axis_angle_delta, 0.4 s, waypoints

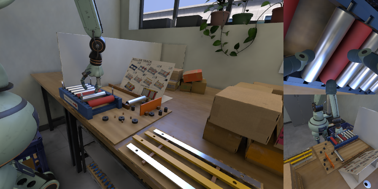R 372 108 866, -2 28 -96, 1 96 28, 56, tips 0 -35 147, 31 18 147, -32 19 147. Base. Camera 15 -581 1108, 71 62 -34, 67 -74 6

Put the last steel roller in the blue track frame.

position: 5.2 -4.1 3.4; rotation: -1.00 0.01 -0.01 4.2; gripper: 5.5; thumb: 0.0 0.0 0.0; index: 0.0 0.0 0.0; middle: 0.1 -0.1 -0.1
base: 0.0 0.0 0.0
